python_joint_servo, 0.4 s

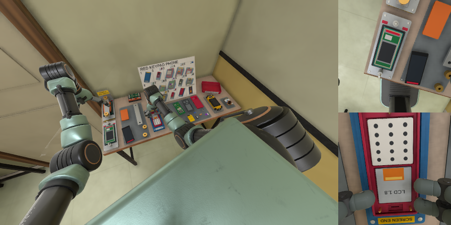R joints 24 -2 74 -1 -98 -74, 551 -217 36, 1 2 -100, 26 97 2, 40, tips 0 -29 130, 12 28 131, -12 28 131. L joints 52 -18 63 -12 -116 99, 626 89 245, 0 0 -100, 0 -100 0, 126, tips 0 75 145, 12 -74 147, -12 -74 147. Torso joints 823. Base. Head -35 55. Camera 114 -42 735, 46 -32 -82, -57 -82 0
right.servo_j([0.422, -0.039, 1.299, -0.017, -1.708, -1.297])
right.gripper.move(0.040)
right.move_thumb(0.000, -0.029, 0.130)
right.move_index(0.012, 0.028, 0.131)
right.move_middle(-0.012, 0.028, 0.131)
left.servo_j([0.910, -0.307, 1.096, -0.209, -2.019, 1.726])
left.gripper.move(0.126)
left.move_thumb(0.000, 0.075, 0.145)
left.move_index(0.012, -0.074, 0.147)
left.move_middle(-0.012, -0.074, 0.147)
torso.move(0.823)
base.move(0.000, 0.000, 0.000)
head.move(-0.608, 0.966)

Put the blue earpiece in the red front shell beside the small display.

right.servo_j([0.360, 0.034, 1.410, 0.044, -1.745, -1.442])
right.gripper.move(0.014)
right.move_thumb(0.000, -0.017, 0.130)
right.move_index(0.012, 0.014, 0.131)
right.move_middle(-0.012, 0.014, 0.131)
left.servo_j([0.909, -0.309, 1.098, -0.210, -2.020, 1.726])
head.move(-0.606, 0.965)
